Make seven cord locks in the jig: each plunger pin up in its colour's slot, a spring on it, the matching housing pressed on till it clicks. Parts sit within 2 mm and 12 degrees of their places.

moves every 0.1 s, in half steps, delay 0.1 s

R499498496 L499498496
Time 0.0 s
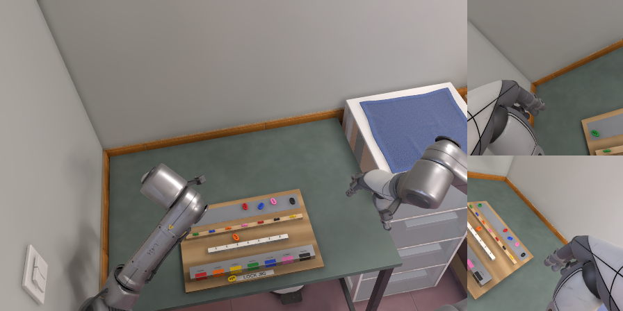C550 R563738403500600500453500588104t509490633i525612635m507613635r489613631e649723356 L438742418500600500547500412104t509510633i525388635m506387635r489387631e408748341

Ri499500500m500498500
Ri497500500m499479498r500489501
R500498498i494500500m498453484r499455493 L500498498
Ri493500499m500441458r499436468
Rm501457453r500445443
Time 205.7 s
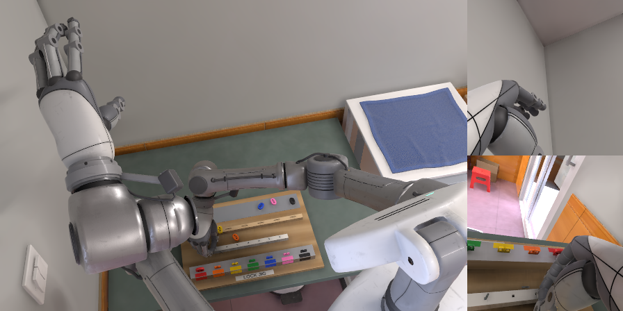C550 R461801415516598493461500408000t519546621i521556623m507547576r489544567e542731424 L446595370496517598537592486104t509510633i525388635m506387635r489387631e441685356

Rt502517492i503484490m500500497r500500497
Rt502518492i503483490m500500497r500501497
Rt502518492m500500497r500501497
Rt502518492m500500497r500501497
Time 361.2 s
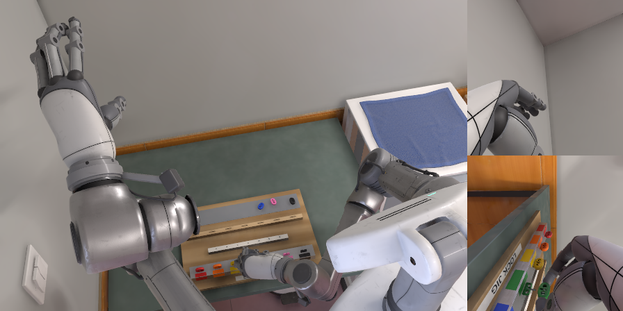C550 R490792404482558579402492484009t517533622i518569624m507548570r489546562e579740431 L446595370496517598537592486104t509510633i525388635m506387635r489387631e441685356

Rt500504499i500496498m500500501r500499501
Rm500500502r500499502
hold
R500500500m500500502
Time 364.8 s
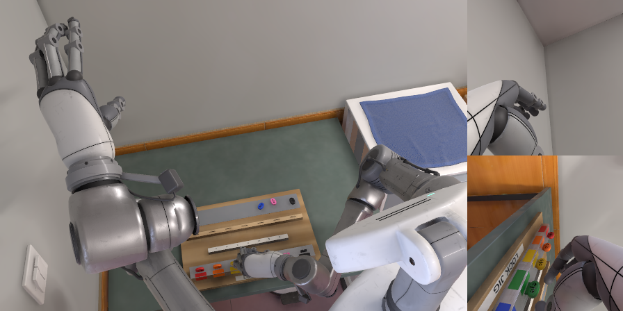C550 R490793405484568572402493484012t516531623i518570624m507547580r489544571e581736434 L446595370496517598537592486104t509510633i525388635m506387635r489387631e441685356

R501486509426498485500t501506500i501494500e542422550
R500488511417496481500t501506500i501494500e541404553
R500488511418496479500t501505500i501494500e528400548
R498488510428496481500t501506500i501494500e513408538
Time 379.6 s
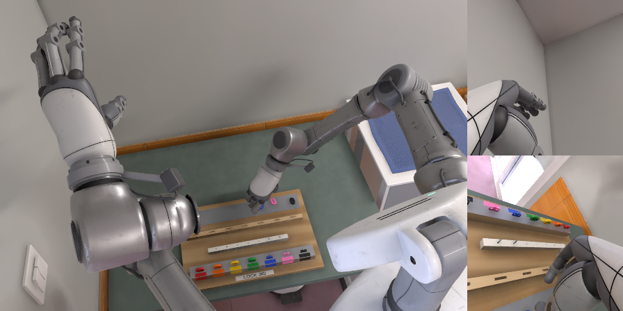C550 R498792450492600506443500418016t516528623i518573624m507547580r489544571e579690451 L446595371496517598537592486104t509510633i525388635m506387635r489387631e441685356

R491522527488488482500
R500526506
R503518499
hold
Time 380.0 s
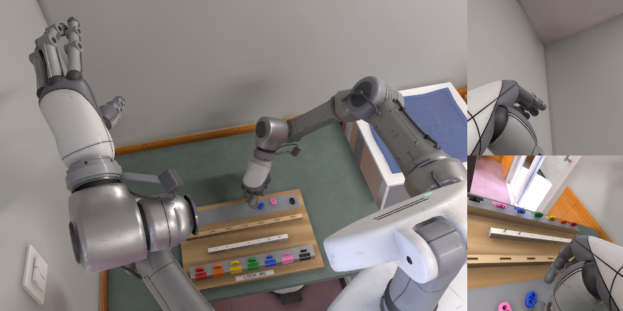C550 R497797453500600500448499415016t516528623i518573624m507547580r489544571e570696449 L446595370496517598537592486104t509510633i525388635m506387635r489387631e441685356

hold
R498498499
hold
hold
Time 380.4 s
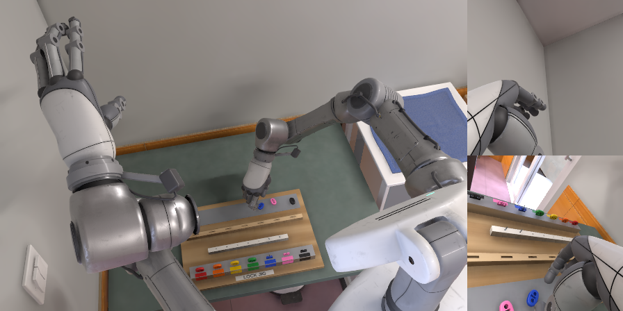C550 R497797454500600500448500415016t516528623i518573624m507547580r489544571e570696449 L446595371496517598537592486104t509510633i525388635m506387635r489387631e441685356

R502500496
R502504496
R504512495501498498500
R504518495
R504516495500498500500
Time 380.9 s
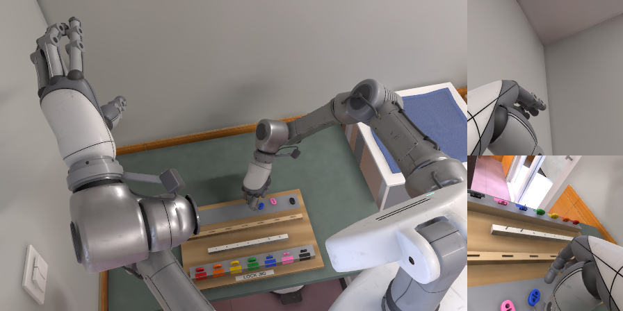C550 R498799453500600500448500414016t516528623i518573624m507547580r489544571e569698449 L446595370496517598537592486104t509510633i525388635m506387635r489387631e441685356

R502510496
R502508496
R502508496
R501506498
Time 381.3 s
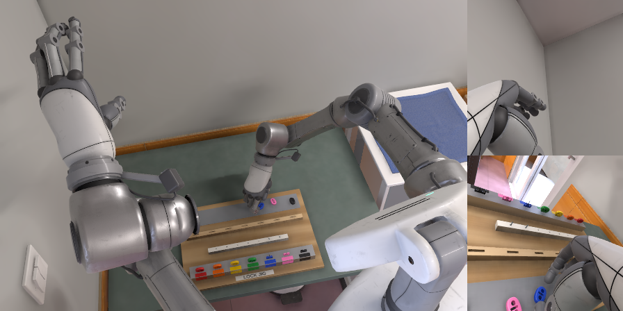C550 R498802453500600500449500414016t516528623i518573624m507547580r489544571e569700448 L446595371496517598537592486104t509510633i525388635m506387635r489387631e441685356

R499504497
R499502497
Rt501502500i500498500
R502498496t501506500i500495500
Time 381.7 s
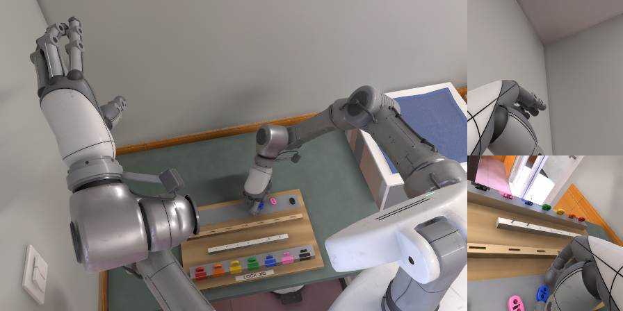C550 R498803453500600500449500414016t516529623i518573624m507547580r489544571e569701448 L446595371496517598537592486104t509510633i525388635m506387635r489387631e441685356

R502498496
Rt501506500i501495500
Rt501506500i501495500
Rt500503499i500497499m500500499
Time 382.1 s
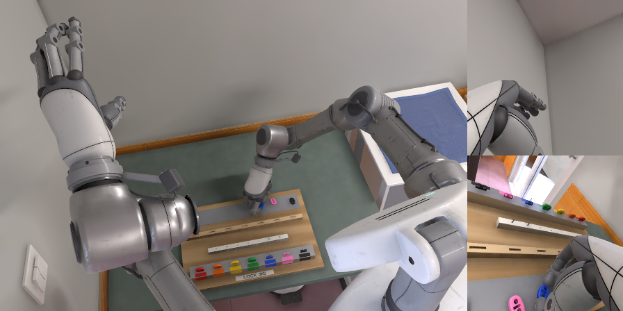C550 R498803453500600500449500414008t517535623i518569624m507547580r489544571e569701448 L446595370496517598537592486104t509510633i525388635m506387635r489387631e441685356

Rt500505498i500495498m500500496r500500497
hold
Rt501507498i501494498m500500496r500500497
Rt501507498m500500497r500500497
R501496498
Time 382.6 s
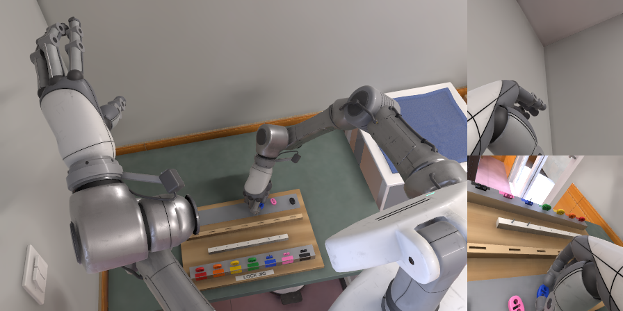C550 R498803453500600500449500414007t517535623i518568624m507548576r489544568e569701448 L446595370496517598537592486104t509510633i525388635m506387635r489387631e441685356

R501494498t501506498m500500497r500500497
R501492498
R499490497m500500497r500501497
R500488496i501495498m500500497
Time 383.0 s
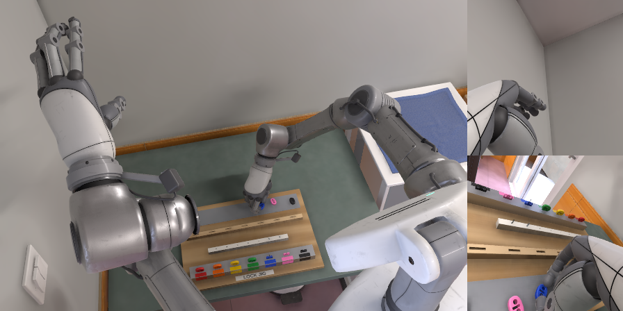C550 R498803453500600500449500414007t517535622i518568624m507548573r489544565e569700448 L446595371496517598537592486104t509510633i525388635m506387635r489387631e441685356

R502480496t500504499i500497499m500500499
R502474496500504500500t500504499m500500501r500501500
R500476494500518500500t500504499r500500501
R503482488500536500500m500500502r500500502
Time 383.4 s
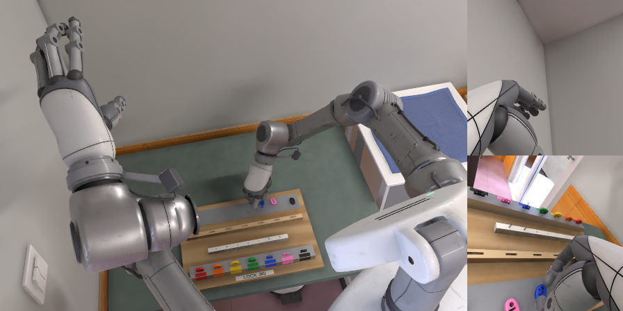C550 R498799453500600500447500415006t517536622i518568624m507548572r489545563e572696449 L446595371496517598537592486104t509510633i525388635m506387635r489387631e441685356

R507490483500558500500
R508494481500576500500
R506496479500586500500
R507498477501590503500t500504499i501496498
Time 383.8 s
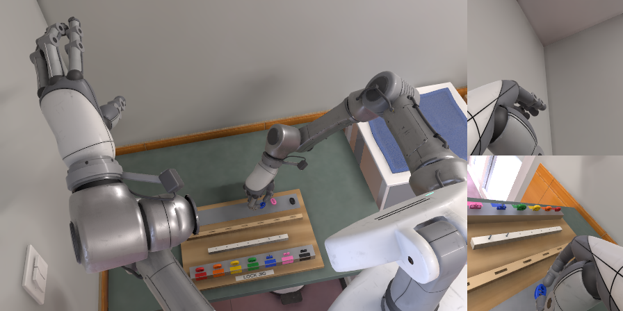C550 R499797450501600500415501447006t517536623i518568624m507548573r489545565e584691451 L446595371496517598537592486104t509510633i525388635m506387635r489387631e441685356

R508498475501590503500i501495498
R508498475502590501500t500505499m500500499r500500499
R505498476500590500500t500506498i501494498m500500498r500501498
R505498476502590501500t500506498
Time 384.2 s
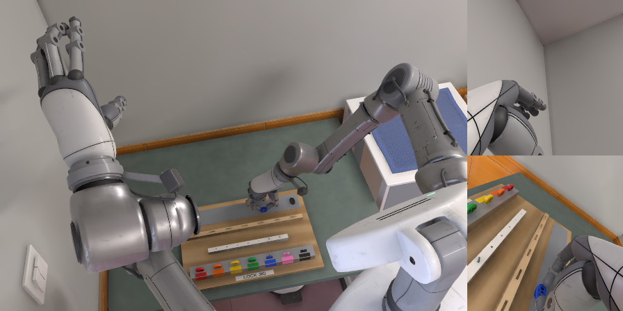C550 R500797446500600500400500509006t517536623i518568624m507548573r489545565e588687452 L446595370496517598537592486104t509510633i525388635m506387635r489387631e441685356

R507500477502590501500t500506498m500500498r500501498
R508500475503590499500t500506498
R508500475501590498500e455538494
R508500475501590498500e443540492
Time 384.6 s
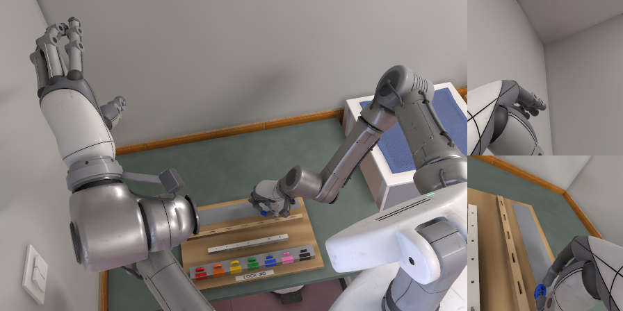C550 R502797442500600499427500568006t517536623i518568624m507548570r489546562e584692451 L446595371496517598537592486104t509510633i525388635m506387635r489387631e441685356

R507502477503584499500e442544489
R505500478503574497500e446540489
R502498484502552496500e459530490
R502500490501530498500e473518493
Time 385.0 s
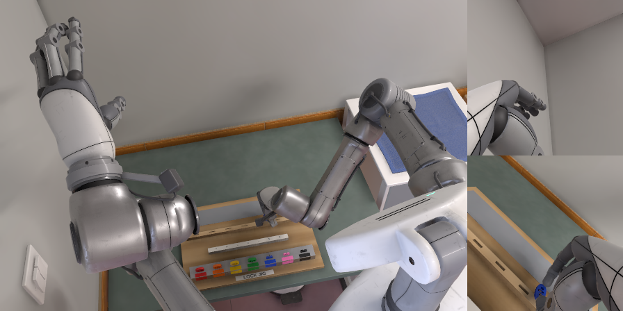C550 R503797438499600500475500597006t517536623i518568624m507548570r489546562e575699449 L446595370496517598537592486104t509510633i525388635m506387635r489387631e441685356

Rt500505498i501495498
Rt500504499i500496499r500499501
R501498498501500498500i500496498m500500502r500499502
hold
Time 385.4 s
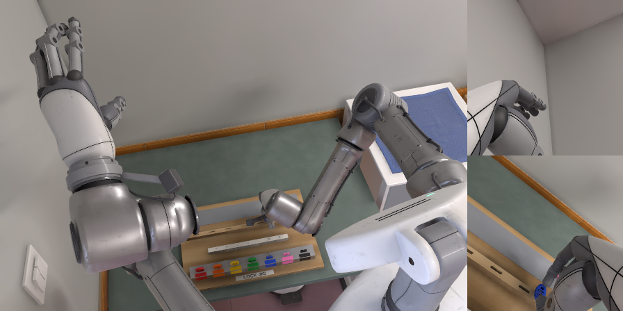C550 R503797437500600500483500599006t517536623i518568624m507548571r489545563e573700449 L446595370496517598537592486104t509510633i525388635m506387635r489387631e441685356

Ri501496498m500500502
hold
hold
R499498497
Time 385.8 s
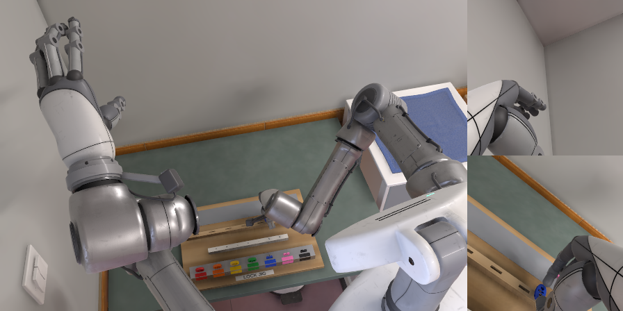C550 R503797437500600500483500599006t517535623i518567624m507548572r489545564e573700449 L446595370496517598537592486104t509510633i525388635m506387635r489387631e441685356

hold
hold
hold
R506502496
R510506497
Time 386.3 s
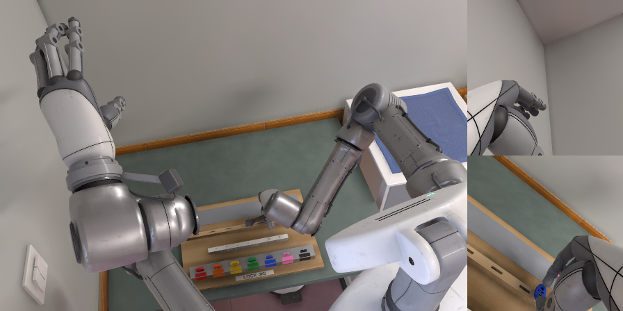C550 R503797437500600500483500599006t517535623i518567624m507548572r489545564e573700449 L446595370496517598537592486104t509510633i525388635m506387635r489387631e441685356

R508508497
R503506497
R501504498
R499504497
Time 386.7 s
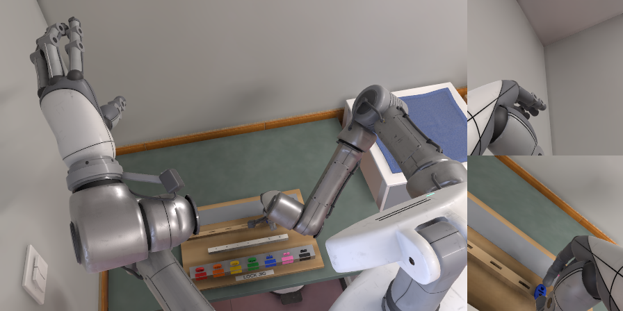C550 R504799437501600500483500599006t517535623i518567624m507548572r489545564e574702449 L446595370496517598537592486104t509510633i525388635m506387635r489387631e441685356

R499502497
R501500498t500503499i500497499m500500501r500500501
Rt500501500i500499500
R501500498t500499500i500501500m500500499r500500499
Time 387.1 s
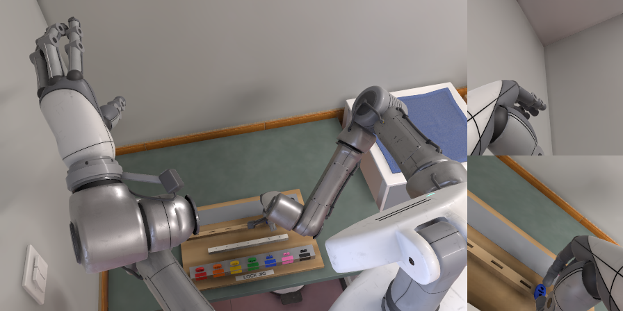C550 R504799437500600500483500599006t517535623i518567624m507548573r489545565e574702448 L446595370496517598537592486104t509510633i525388635m506387635r489387631e441685356

Rm500500499r500500499
Ri500502500
Rt500498500i500502500
Rt499497500i499504500
Rt499492500i499506500m500500503r500499502
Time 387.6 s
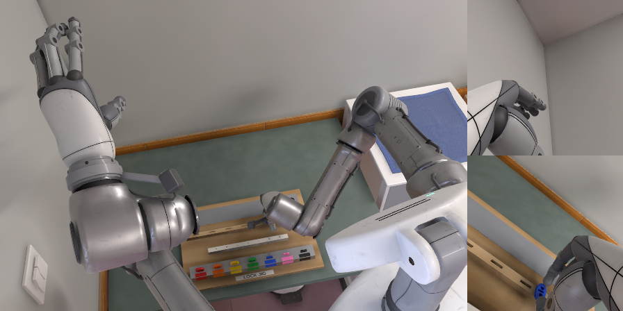C550 R504800437501600500483500599009t517534623i518569624m507548572r489545564e573702448 L446595370496517598537592486104t509510633i525388635m506387635r489387631e441685356

Rt499493499m500499505r500499505
Ri500502500m500500506r500499506
Rt500499499m500500505
Rr500500503
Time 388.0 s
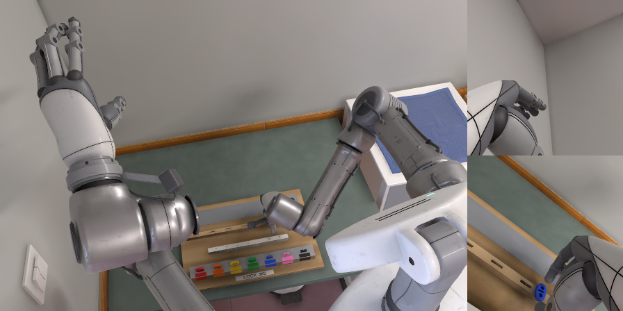C550 R504800437500600500483500599018t516527622i517575624m507547578r489544569e573702448 L446595370496517598537592486104t509510633i525388635m506387635r489387631e441685356

R501498498499502502500
R501498498500500504500
R503498497500500511500
R507500499496498524500
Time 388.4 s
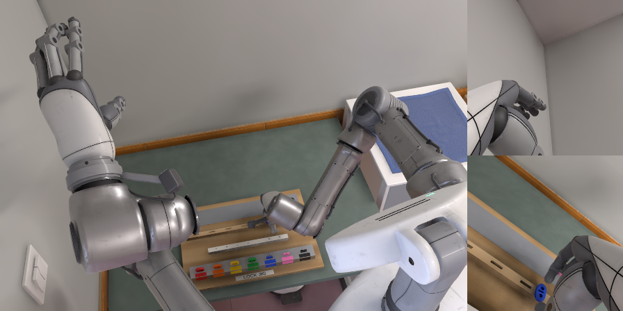C550 R504800437498600500483500599018t516527622i518574624m507547580r489544571e575703449 L446595370496517598537592486104t509510633i525388635m506387635r489387631e441685356

R508500501493498538500
R513500501490496550500
R513500501489496558500e625548480
R513502501489496558500e631564465
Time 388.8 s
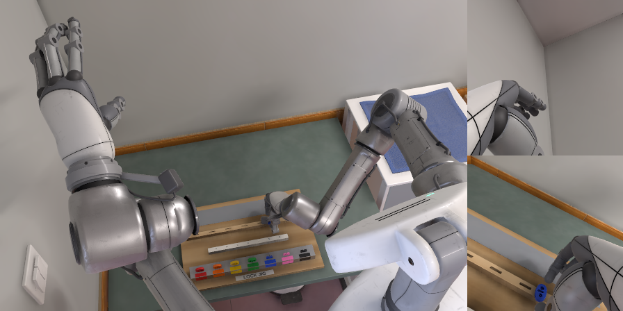C550 R504800437470595494481500598018t516527622i518574624m507547580r489544571e595709447 L446595370496517598537592486104t509510633i525388635m506387635r489387631e441685356

R511502500490496550500e615566456
R509502499493496532500e578550463
R504500500497498518500e545532475
hold
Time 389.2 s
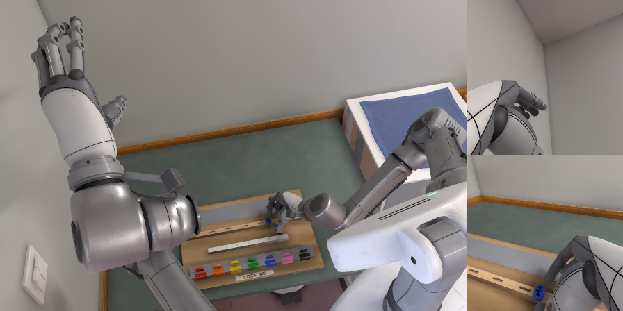C550 R505800437445582488479500598018t516527622i518574624m507547580r489544571e612719440 L446595370496517598537592486104t509510633i525388635m506387635r489387631e441685356

hold
R501498498
hold
hold
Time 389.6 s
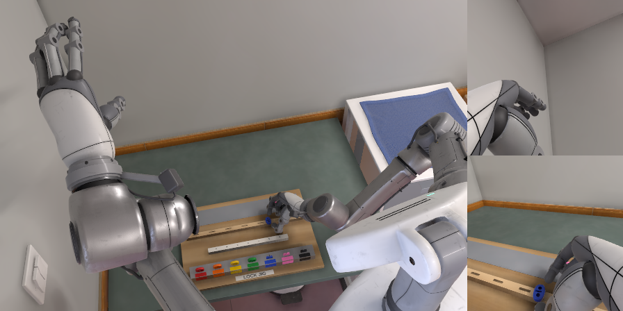C550 R505800437443581488479500598018t516527622i518574624m507547580r489544571e614720440 L446595371496517598537592486104t509510633i525388635m506387635r489387631e441685356

R497500497
R494502498e501516492
R493502497500498500500e505520489
R494502498e504518491
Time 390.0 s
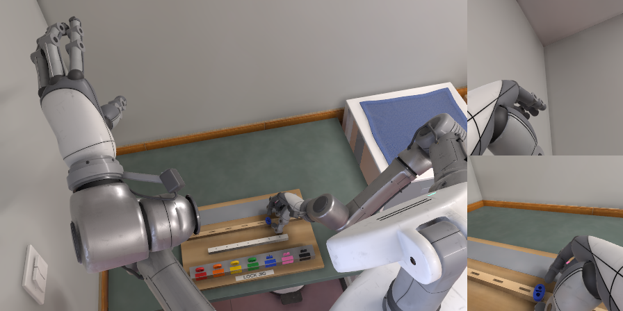C550 R504800437443581487479500598018t516527622i518574624m507547580r489544571e614722438 L446595371496517598537592486104t509510633i525388635m506387635r489387631e441685356

R494502498e501518492
R495504496e500520489
R495504496e500518489
R497502497t500501500i500498500e502516490
